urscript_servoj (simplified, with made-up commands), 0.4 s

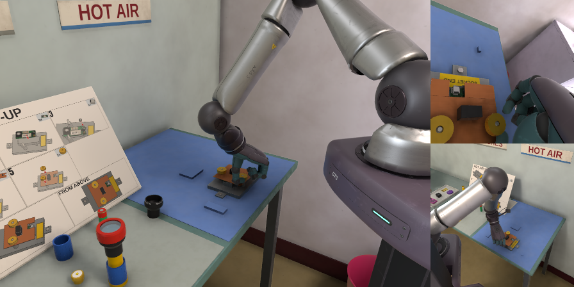R joints 81 61 39 111 107 -73 -4, 203 -319 808, 0 1 -100, -98 -20 -1, 13, tips 13 27 106, 17 66 108, 6 44 74, -10 40 66, -21 39 60. Torso joints 716. Base. Camera 489 396 1273, -23 -88 -42, -97 25 2
servoj([1.4209, 1.0707, 0.6802, 1.9422, 1.8622, -1.2655, -0.0649])
rq_move(221)
set_thumb([0.013, 0.027, 0.106])
set_index([0.017, 0.066, 0.108])
set_middle([0.006, 0.044, 0.074])
set_ring([-0.010, 0.040, 0.066])
set_little([-0.021, 0.039, 0.060])
set_torso([0.716])
set_base([0.000, 0.000, 0.0000])

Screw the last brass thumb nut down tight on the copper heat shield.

servoj([1.4130, 1.0973, 0.6884, 1.8445, 1.8712, -1.3044, -0.1255])
rq_move(223)
set_thumb([0.020, 0.028, 0.106])
set_torso([0.715])
set_base([0.000, 0.000, -0.0013])
